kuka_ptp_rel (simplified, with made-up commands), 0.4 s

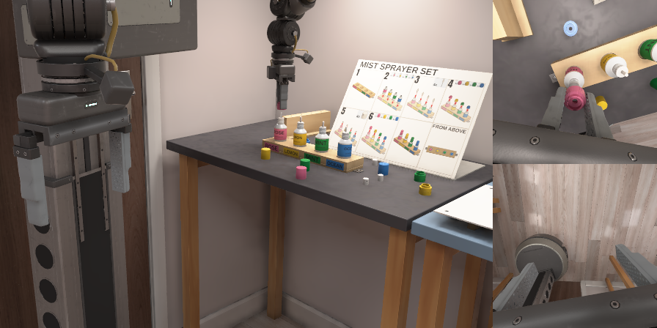R joints -48 125 24 114 -54 9 139, 430 -462 232, 0 0 -100, 0 -100 0, 110. L joints 94 39 113 126 68 -12 150, 143 582 143, 1 0 -100, 67 -75 1, 26. Torso joints 878. Base. Camera 880 -860 447, -49 82 -29, 86 51 1

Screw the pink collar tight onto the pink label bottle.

R: PTP_REL {A1 0.42, A2 -0.14, A3 -0.03, A4 0.68, A5 -0.21, A6 -0.29, A7 0.39}
L: PTP_REL {A1 -0.32, A2 0.33, A3 0.30, A4 -0.32, A5 -0.16, A6 -0.19, A7 0.48}
L: GRIP(0.0)
